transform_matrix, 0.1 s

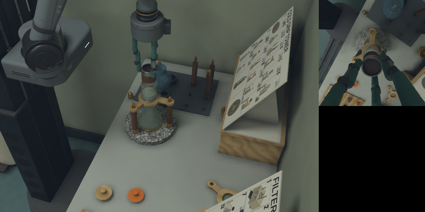R 405 60 1054, 0 0 -100, 24 97 0, 48. Camera 726 -842 1852, -21 67 -72, 95 30 0
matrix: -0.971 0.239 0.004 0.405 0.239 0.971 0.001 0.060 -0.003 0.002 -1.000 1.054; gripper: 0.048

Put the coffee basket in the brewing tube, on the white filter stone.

matrix: -0.971 0.238 0.004 0.405 0.238 0.971 0.002 0.060 -0.004 0.003 -1.000 1.049; gripper: 0.043
